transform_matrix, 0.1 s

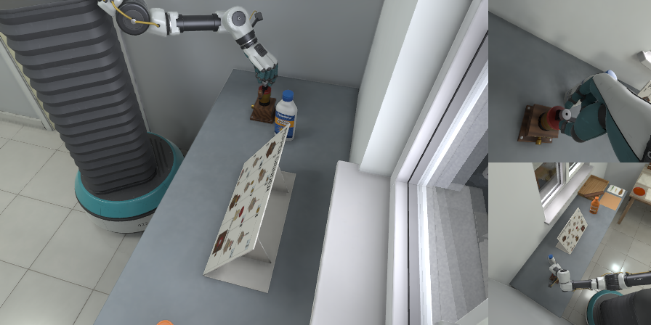R 573 -377 149, 0 0 -100, 59 -81 0, 12, tips 13 28 125, 16 64 126, 7 45 63, -10 43 56, -22 42 51. Base. Camera 184 -1305 873, 21 63 -75, 94 -33 -2
matrix: 0.811 0.585 -0.001 0.573 0.585 -0.811 0.002 -0.377 0.000 -0.002 -1.000 0.149; gripper: 0.012; thumb: 0.013 0.028 0.125; index: 0.016 0.064 0.126; middle: 0.007 0.045 0.063; ring: -0.010 0.043 0.056; little: -0.022 0.042 0.051
base: 0.000 0.000 0.000

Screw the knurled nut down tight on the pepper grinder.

matrix: 0.811 0.584 -0.002 0.573 0.584 -0.811 0.002 -0.376 0.000 -0.003 -1.000 0.149; gripper: 0.032; thumb: 0.014 0.015 0.125; index: 0.015 0.078 0.126; middle: 0.007 0.043 0.070; ring: -0.010 0.041 0.060; little: -0.021 0.040 0.056
